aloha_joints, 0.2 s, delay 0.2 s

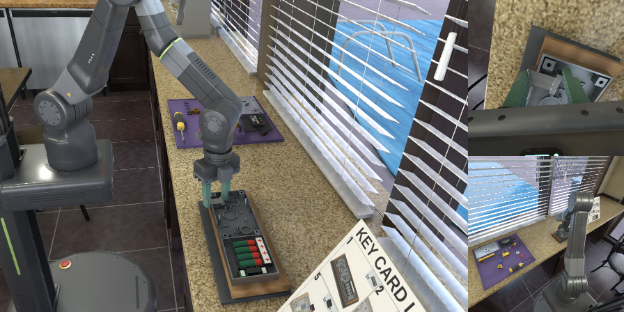R joints 33 42 87 0 51 33, 441 -329 922, 0 0 -100, 92 40 0, 45. Torso joints 481. Base. Camera 261 -1140 1544, 23 83 -51, 97 -24 5
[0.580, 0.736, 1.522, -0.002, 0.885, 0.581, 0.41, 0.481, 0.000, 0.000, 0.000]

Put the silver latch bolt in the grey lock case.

[0.580, 0.734, 1.529, -0.003, 0.874, 0.582, 0.55, 0.481, 0.000, 0.000, 0.000]
